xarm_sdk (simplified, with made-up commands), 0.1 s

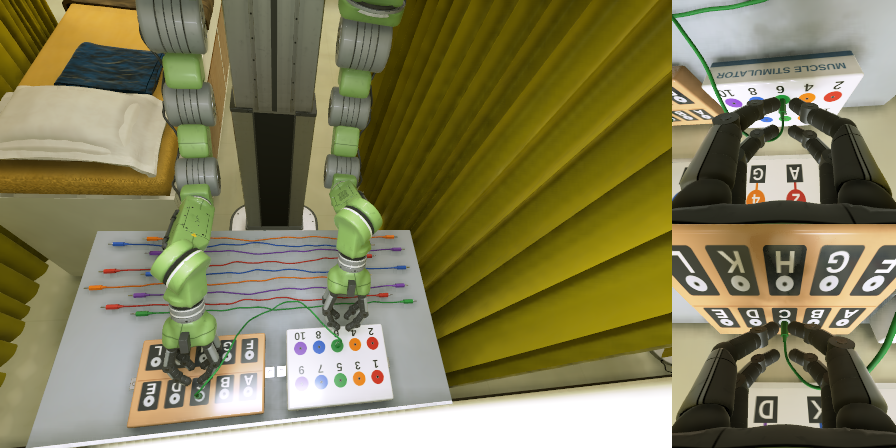R 694 -157 101, 57 0 -82, -2 100 -2, 9, tips 18 -13 147, 18 12 147, -18 13 146, -18 -13 146. L 612 156 123, 54 -3 -84, 11 99 3, 8, tips 18 13 147, 18 -12 146, -18 -13 147, -18 13 147. Base. Camera 795 4 851, -51 19 -84, 10 98 16
right.set_servo_cartesian([693.8, -156.5, 101.0, -178.7, 34.5, -178.2])
right.set_gripper_position(58)
right.move_thumb(18.4, -12.6, 146.9)
right.move_index(18.4, 12.0, 146.8)
right.move_middle(-18.4, 13.0, 146.5)
right.move_ring(-18.4, -13.2, 146.5)
left.set_servo_cartesian([612.0, 155.6, 122.8, 177.9, 32.7, 172.8])
left.set_gripper_position(57)
left.move_thumb(18.4, 12.5, 146.6)
left.move_index(18.4, -11.9, 146.3)
left.move_middle(-18.4, -13.5, 146.6)
left.move_ring(-18.4, 13.1, 146.8)
base.move(0.0, 0.0, 0.0)

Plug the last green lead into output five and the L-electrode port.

right.set_servo_cartesian([672.6, -163.6, 126.3, -172.5, 27.6, -169.4])
right.set_gripper_position(60)
right.move_thumb(18.4, -12.0, 146.6)
right.move_index(18.4, 12.1, 146.9)
right.move_middle(-18.4, 12.7, 146.5)
right.move_ring(-18.4, -12.8, 146.3)
left.set_servo_cartesian([596.0, 165.7, 147.5, 172.1, 25.8, 164.9])
left.move_thumb(18.4, 12.2, 146.5)
left.move_index(18.4, -12.0, 146.2)
left.move_middle(-18.4, -12.8, 146.6)
left.move_ring(-18.4, 12.8, 146.7)
base.move(-0.1, 0.0, 0.0)
